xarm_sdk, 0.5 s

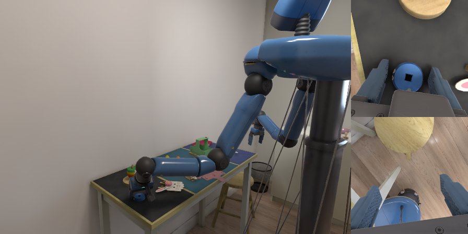R 488 -365 32, 14 -3 -99, -18 -98 1, 94. L 326 680 20, 56 -10 -82, -17 -98 0, 66. Base. Camera -504 1023 554, 82 -54 -20, -55 -84 0
right.set_servo_cartesian([487.9, -365.1, 32.1, 179.6, -8.2, -10.1])
right.set_gripper_position(850)
left.set_servo_cartesian([326.5, 679.9, 20.4, -179.8, -34.8, -10.2])
left.set_gripper_position(601)
base.move(0.0, 0.0, 0.0)

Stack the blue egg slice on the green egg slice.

right.set_servo_cartesian([487.8, -365.5, 32.2, 179.6, -8.3, -10.1])
left.set_servo_cartesian([326.3, 679.5, 19.3, -179.7, -34.7, -10.1])
left.set_gripper_position(565)
base.move(0.0, -0.1, 0.0)
